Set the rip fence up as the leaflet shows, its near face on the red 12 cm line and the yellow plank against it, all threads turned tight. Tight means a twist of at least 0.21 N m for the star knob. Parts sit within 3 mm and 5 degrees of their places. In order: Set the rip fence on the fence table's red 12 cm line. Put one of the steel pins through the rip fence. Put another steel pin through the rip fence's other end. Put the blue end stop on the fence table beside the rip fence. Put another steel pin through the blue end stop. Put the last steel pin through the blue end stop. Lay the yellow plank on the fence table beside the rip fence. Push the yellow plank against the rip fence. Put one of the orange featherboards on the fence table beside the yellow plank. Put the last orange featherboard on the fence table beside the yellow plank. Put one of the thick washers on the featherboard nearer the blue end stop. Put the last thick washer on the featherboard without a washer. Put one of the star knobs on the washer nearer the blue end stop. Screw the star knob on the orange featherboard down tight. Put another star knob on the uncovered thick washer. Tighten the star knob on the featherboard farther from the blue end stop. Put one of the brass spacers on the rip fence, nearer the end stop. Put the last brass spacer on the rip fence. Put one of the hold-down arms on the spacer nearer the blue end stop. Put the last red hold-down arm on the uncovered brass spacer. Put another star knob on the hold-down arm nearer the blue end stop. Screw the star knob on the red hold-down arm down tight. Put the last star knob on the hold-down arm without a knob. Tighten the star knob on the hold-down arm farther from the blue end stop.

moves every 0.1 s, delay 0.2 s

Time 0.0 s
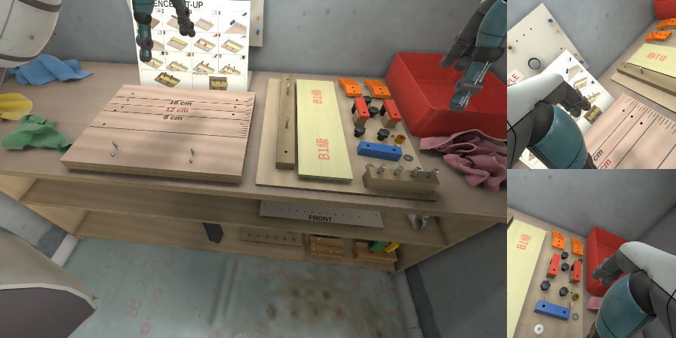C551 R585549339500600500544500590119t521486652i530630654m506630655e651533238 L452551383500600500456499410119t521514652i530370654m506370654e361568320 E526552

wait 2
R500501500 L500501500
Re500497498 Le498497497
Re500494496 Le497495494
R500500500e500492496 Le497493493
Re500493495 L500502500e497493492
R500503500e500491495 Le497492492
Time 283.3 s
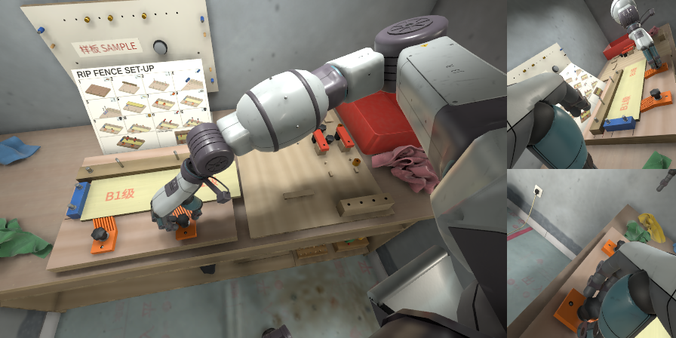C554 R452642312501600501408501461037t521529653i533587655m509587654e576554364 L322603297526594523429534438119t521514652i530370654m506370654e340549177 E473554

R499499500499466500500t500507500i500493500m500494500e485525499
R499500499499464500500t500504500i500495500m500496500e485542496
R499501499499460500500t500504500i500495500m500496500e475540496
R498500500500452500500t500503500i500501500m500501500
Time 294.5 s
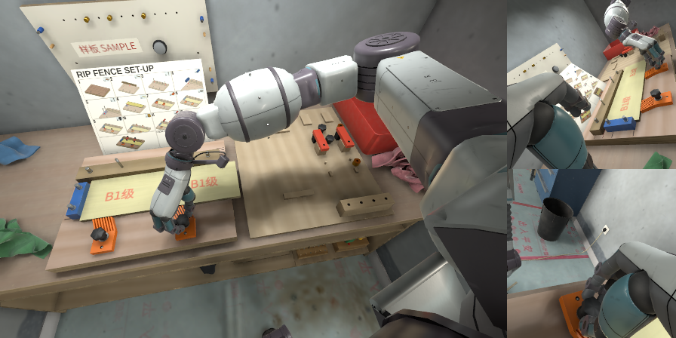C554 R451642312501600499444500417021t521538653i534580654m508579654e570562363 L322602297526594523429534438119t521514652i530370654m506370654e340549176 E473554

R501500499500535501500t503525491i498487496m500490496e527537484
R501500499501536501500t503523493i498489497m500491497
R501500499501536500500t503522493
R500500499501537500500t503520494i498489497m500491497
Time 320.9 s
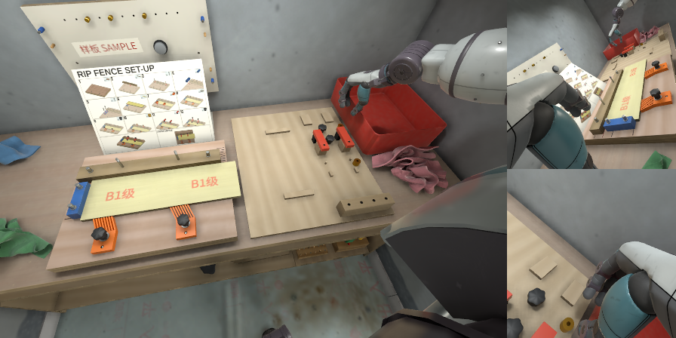C554 R589632419500600500465500594032t521532653i533584655m509584654e657537305 L322603297526594523429534438119t521514652i530370654m506370654e340549176 E473554

R499529502499501500500
R500529502
R499530501
R500530500
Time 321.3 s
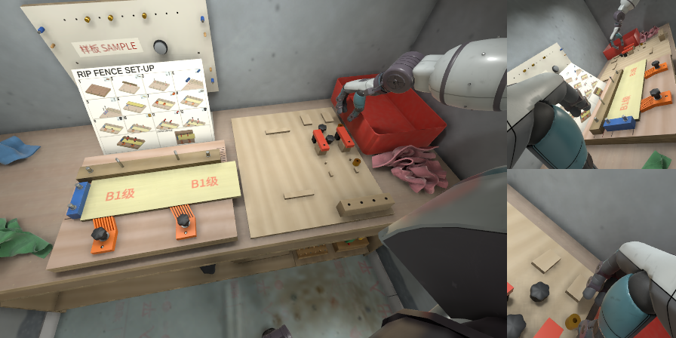C554 R589641420500600499466501594032t521532653i533584655m509584654e656539307 L322603297526594523429534438119t521514652i530370654m506370654e340549176 E473554

R500527500
R500521500
R501512500
hold
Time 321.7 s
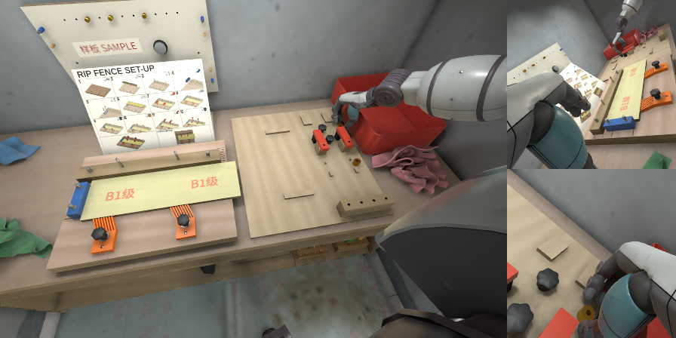C554 R588653420500600499466501594032t521532653i533584655m509584654e653544311 L322603297526594523429534438119t521514652i530370654m506370654e340549176 E473554

R499500500
Rt500501500i500498500m500498500
Rt500504500i500495500m500495500 L500500500
R500500500t500508500i500492500m500492500
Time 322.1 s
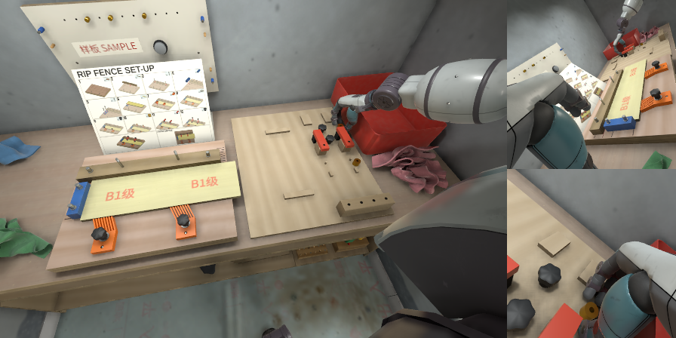C554 R589655420500600499466501594032t521532653i533584655m509584654e653545312 L322603297526594523429534438119t521514652i530370654m506370654e340549177 E473554

Rt500510500i500490500m500490500
Rt500509500i500495500m500495500
Rt500499500i500499500
Rt500502499i500498499m500498499
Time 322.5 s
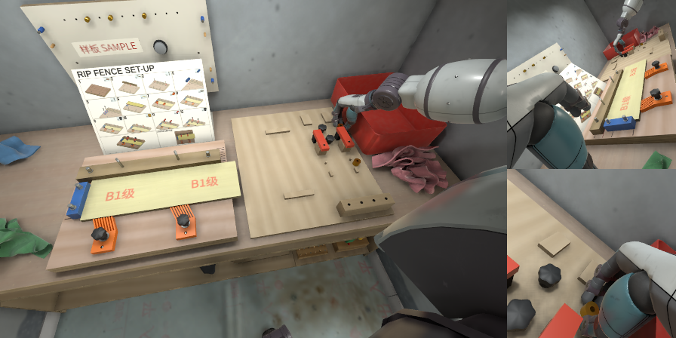C554 R589655420500600499466501594017t522539653i534576655m509576655e653545312 L322603297526594523429534438119t521514652i530370654m506370654e340549176 E473554

Rt500506498i499496498m500496498
Rt501510497i499495498m500496498
hold
Rt501510497i499495499m499495498
